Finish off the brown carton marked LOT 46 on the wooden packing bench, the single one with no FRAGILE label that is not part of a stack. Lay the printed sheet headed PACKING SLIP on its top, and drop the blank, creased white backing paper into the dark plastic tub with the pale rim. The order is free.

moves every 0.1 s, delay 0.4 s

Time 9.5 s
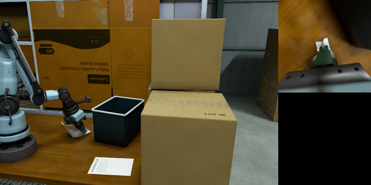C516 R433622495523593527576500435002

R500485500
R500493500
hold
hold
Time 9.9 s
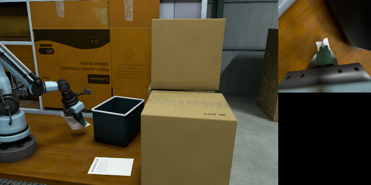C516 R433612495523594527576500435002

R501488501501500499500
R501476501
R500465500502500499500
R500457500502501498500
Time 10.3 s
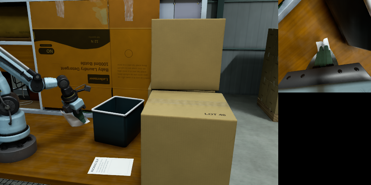C516 R433610495523593527576500435002

R500452500502501498500
R501450501503501498500
R507450502503501497500
R515453502502501498500
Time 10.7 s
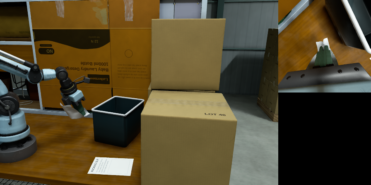C516 R433598495524592529576500435002

R528463505502501498500
R541474507503501498500
R548487507503501498500
R550498507502501497500
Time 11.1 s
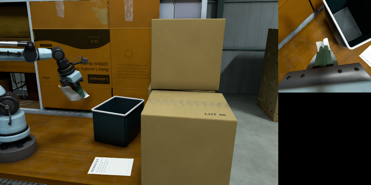C516 R435576496528591532575500434002

R551505508502501497500
R549510508503501497500
R546518507503501497500
R541527506502501498500
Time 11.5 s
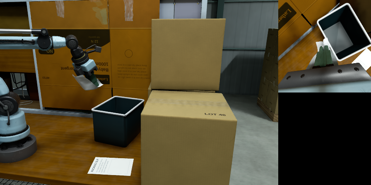C516 R453567498531589535574500433002

R533535505502501498500
R524538504502501498500
R515534503502501498500
R509526501501501498500
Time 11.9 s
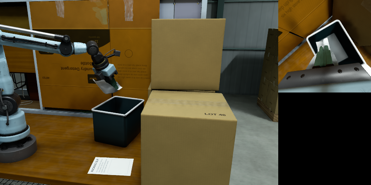C516 R473573502534586538574500432002

R504515500
hold
hold
hold
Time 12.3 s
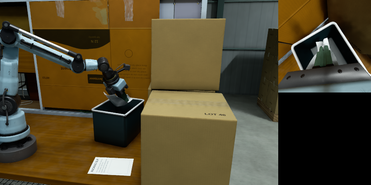C516 R483588503537584540573500431002

R500500500500500500540
R500500500500500500540
R500500500500500500540
R500500500500500500540
R500500500500500500539
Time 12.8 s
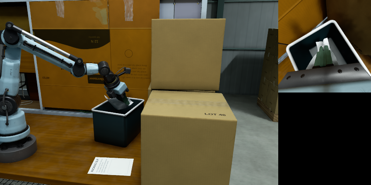C516 R484591503538584539573500431002

hold
hold
hold
hold
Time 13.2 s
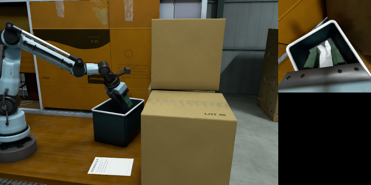C516 R484591503538584539573500431042

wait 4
R498490495500501500468
R496480488500502500500
R493472478501503500500
R490469470501504500500
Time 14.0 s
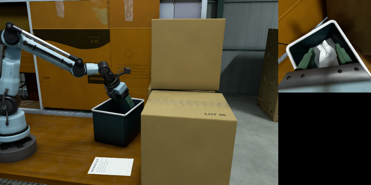C516 R484591503538584539573500431062

R488474462500504499500
R486481456500504499500
R485490453500504500500
R485498453500505500500
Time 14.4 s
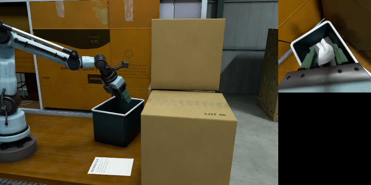C516 R481581496539584539570500429044

R484509454500505499500
R485519456500504499500
R487528459500504500500
R489534463500504500500
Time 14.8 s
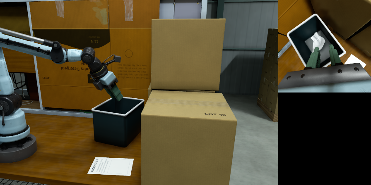C516 R475574477542583536565500424030

R490539468500504500500
R491542472500505500500
R492543475500505500500
R493541478500504500500
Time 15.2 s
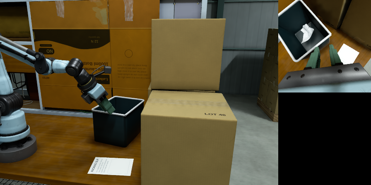C516 R469583458545582534560500420030

R494534484500503500500
R496525489499502501500
R498514494499501501500
hold
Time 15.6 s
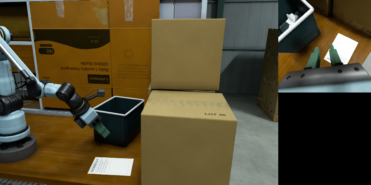C516 R465602446548582532555500416030

hold
hold
R500510500
R500521500
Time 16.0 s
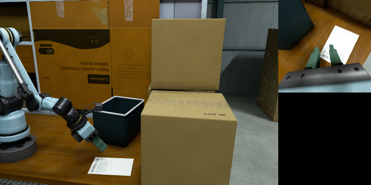C516 R464611442549582530553500415030

R500524500
R500522499
R499516499
R499510500
R500505500
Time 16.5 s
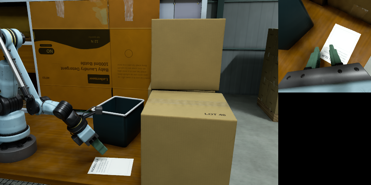C516 R464615442549582530553500415030

hold
hold
hold
R500501500500500500490
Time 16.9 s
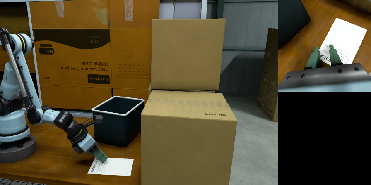C516 R463622442549582530553500415030

R500501500500500500490
R500501500500500500490
hold
R500501500499500500490
R501502500499500500490
R500502500500500500493
R500501500500500501494
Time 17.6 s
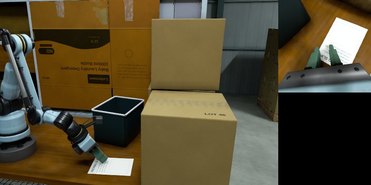C516 R463622442549582531553500415022

hold
hold
R500502500500500500500
hold
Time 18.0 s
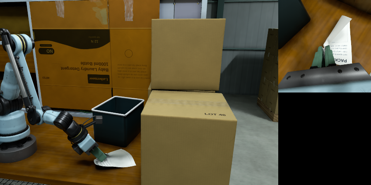C516 R463622442549582530553500415009

hold
hold
hold
hold
hold
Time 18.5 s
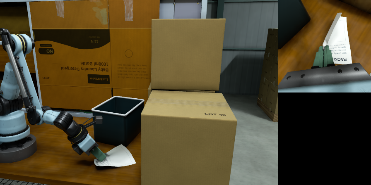C516 R463622442549582530553500415005

hold
hold
hold
hold
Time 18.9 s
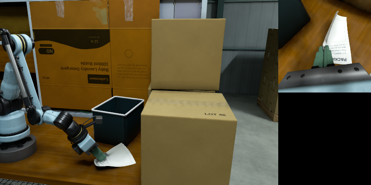C516 R463622442549582530553500415005

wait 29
R501500500
R501494500
R500487500
R500478500
R500474500500500500495
R500476501
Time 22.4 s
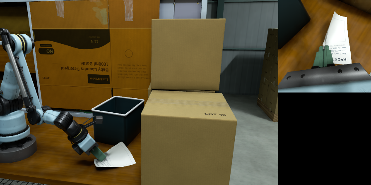C516 R464622442549582530553500415004

R500481501
R500490500
hold
hold
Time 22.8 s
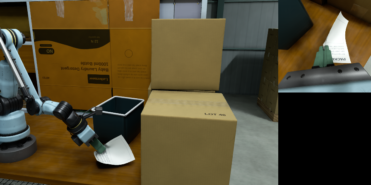C516 R464613442548582530553500415004

hold
hold
hold
R501488500
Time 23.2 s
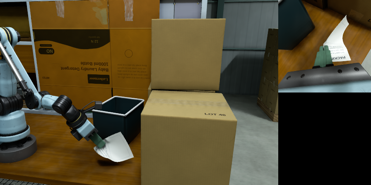C516 R463609442549582530553500415002

R503474500500501499500
R504462500
R505453499
R505449499501501499500
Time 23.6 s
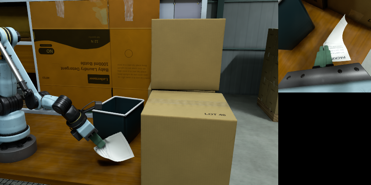C516 R464608442549582530553500415002

R505447500
R506447500501501499500
R508447499
R511448498500502499500
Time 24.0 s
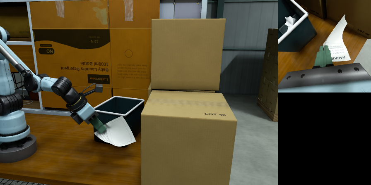C516 R465591442549582530552500414002

R516450498
R524453498501501499500
R531458496501501499500
R539468495
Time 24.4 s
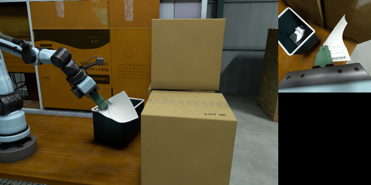C516 R468568441551581530550500414002

R547477494501501499500
R552487493501502498500
R553497493
R553503493
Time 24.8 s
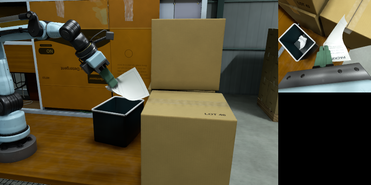C516 R479548440551581529549500413002

R552508493500501499500
R550515494500502499500
R545521494
R535523495500501499500
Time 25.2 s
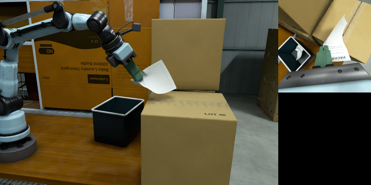C516 R501544437553580529547500412002

R523522497500501499500
R514518498500501499500
R508514499
R504508499
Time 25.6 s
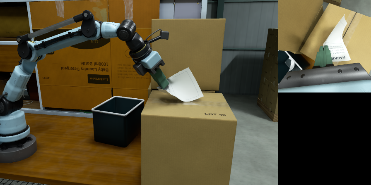C516 R522551434554580528546500411002

hold
hold
hold
R500502500500500500540
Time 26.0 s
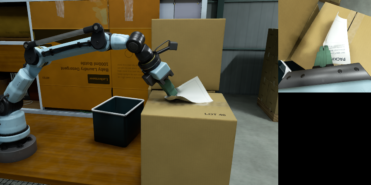C516 R527558434555579528545500411002

R500502500500500500540
R501502500500500500540
R501502500500500500540
R500502500500500500540
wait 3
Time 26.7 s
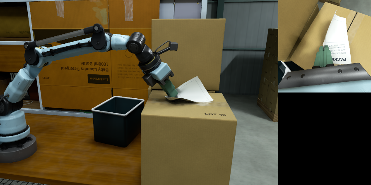C516 R527558434555579528545500411010

R499497499
R497488500
R492477502
R485468505
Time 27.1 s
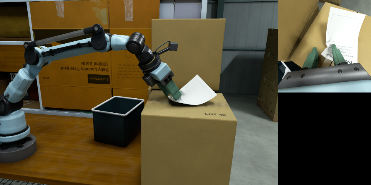C516 R527558434555579528545500411043

R477466507
R469469510
R465474511
R464479511
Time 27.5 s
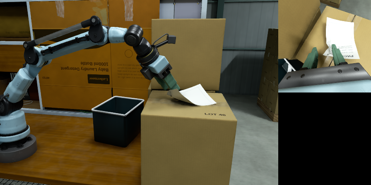C516 R525551434555579528545500411043

R466483511
R474488508
R483492505
R492496503
